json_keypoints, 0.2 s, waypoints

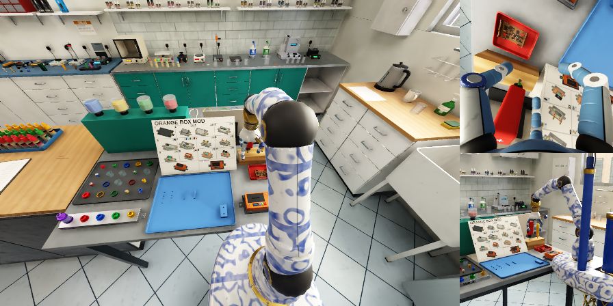R 533 8 171, 0 0 -100, 10 99 0, 83, tips 0 -51 147, 42 24 147, -43 25 147. Base. Camera 19 144 718, 68 -6 -73, -9 -100 0
{"arm": {"points": [533.0, 7.8, 291.2, 527.4, -43.3, 171.0, 538.2, 59.5, 171.3], "thumb": [0.0, -51.1, 146.9], "index": [41.9, 24.4, 146.7], "middle": [-42.7, 24.9, 146.8]}, "base": [0.0, 0.0, 0.000]}

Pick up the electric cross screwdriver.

{"arm": {"points": [571.8, 3.3, 287.9, 567.5, -46.9, 167.8, 578.1, 54.0, 168.0], "thumb": [0.0, -52.1, 146.9], "index": [44.9, 26.4, 146.7], "middle": [-44.7, 25.9, 146.8]}, "base": [-0.1, 0.1, 0.000]}
